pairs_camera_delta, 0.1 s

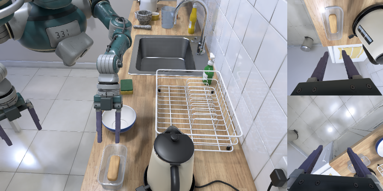R -374 120 673, 0 76 66, 74 -44 50, 80. L -109 134 667, -2 99 14, 100 3 -3, 43. Camera 742, 0 -76 -66

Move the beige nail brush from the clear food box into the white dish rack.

R: position x=+0 y=+17 z=+14 | L: position x=+0 y=+17 z=+14
